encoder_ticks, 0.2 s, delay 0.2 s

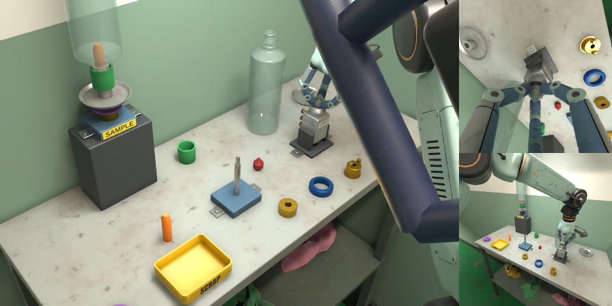R joints 48 25 79 15 62 -162, 410 -404 131, 16 -2 -99, -31 95 -7, 17, tips 0 -15 146, 14 8 146, -15 8 146. Torso joints 183. Base. Camera 31 428 705, 46 -62 -64, -79 -61 3
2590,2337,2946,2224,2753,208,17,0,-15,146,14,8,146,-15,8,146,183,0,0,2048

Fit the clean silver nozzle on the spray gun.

2590,2336,2947,2224,2752,208,21,0,-19,146,17,9,146,-17,9,146,183,0,0,2048
